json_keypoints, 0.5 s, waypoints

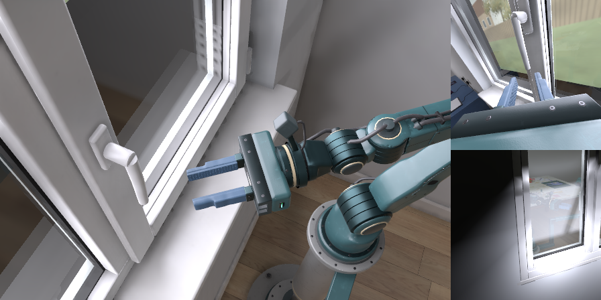R 257 209 1311, 78 62 -9, 62 -78 0, 36. Camera 109 445 1870, 22 -47 -85, -90 -43 1
{"arm": {"points": [163.8, 134.8, 1321.6, 239.6, 231.5, 1310.9, 274.8, 187.4, 1310.8]}}

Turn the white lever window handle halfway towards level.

{"arm": {"points": [233.8, 190.7, 1300.8, 312.4, 284.1, 1317.7, 346.0, 238.9, 1317.8]}}
